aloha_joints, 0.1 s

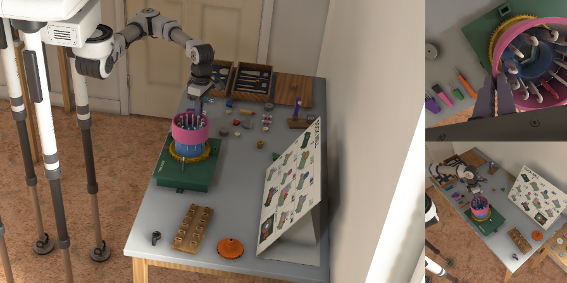R joints -80 89 85 132 84 91 143, 584 76 177, -1 -7 -100, -25 -97 7, 6. Torso joints 673. Base. Camera 841 -1561 1272, -10 80 -59, 99 16 5
[-1.404, 1.560, 1.484, 2.299, 1.472, 1.596, 2.494, 0.05, 0.673, 0.000, 0.000, 0.000]

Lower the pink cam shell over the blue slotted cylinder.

[-1.391, 1.560, 1.488, 2.286, 1.465, 1.601, 2.502, 0.00, 0.673, 0.000, 0.000, 0.000]
